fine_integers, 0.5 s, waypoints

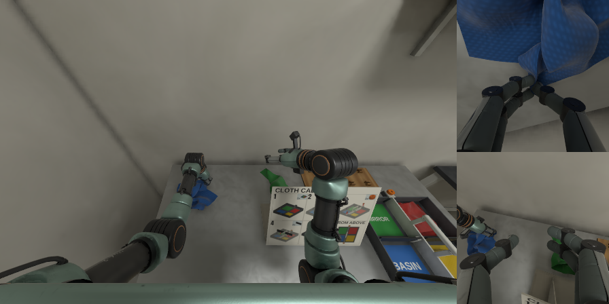R 503 -177 1151, 68 27 -69, 32 -95 -6, 41, tips 0 -30 146, 12 29 147, -12 29 147. L 578 130 836, 14 -8 -99, 48 88 0, 0, tips 0 7 146, 12 -5 146, -12 -5 148. Base. Head 0 49. Camera 132 0 1595, 66 0 -75, 0 -100 0
50258,-17742,115145,-26966,-4014,-11458,4146,0,-2957,14591,1152,2922,14688,-1151,2876,14653,57840,12961,83569,7324,28959,-596,0,0,693,14599,1151,-529,14635,-1152,-465,14763,0,0,0,2,8487

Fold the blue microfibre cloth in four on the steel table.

50237,-17780,115133,-26971,-4014,-11458,4164,0,-2966,14588,1152,2931,14682,-1151,2877,14689,57635,13196,84939,7327,28977,-594,0,0,-1570,13318,1152,1063,13857,-1152,1392,13787,3,-4,0,-4,8491
